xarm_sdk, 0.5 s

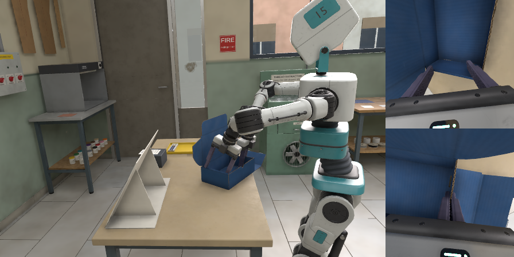R 432 -3 817, 21 -4 -98, -20 -98 0, 3. L 483 227 873, 40 1 -92, -92 6 -40, 95. Base. Camera -13 1341 1427, 46 -85 -27, -88 -47 -5
right.set_servo_cartesian([432.0, -2.9, 817.3, 180.0, -12.2, -11.3])
right.set_gripper_position(18)
left.set_servo_cartesian([482.8, 227.0, 873.4, -156.5, 2.2, -93.1])
left.set_gripper_position(630)
base.move(0.0, 0.0, 0.0)

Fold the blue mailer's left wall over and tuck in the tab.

right.set_servo_cartesian([432.2, -6.4, 812.3, 180.1, -12.1, -10.5])
right.set_gripper_position(0)
left.set_servo_cartesian([485.2, 234.6, 846.6, -159.1, 5.4, -92.1])
base.move(0.1, 0.0, 0.0)
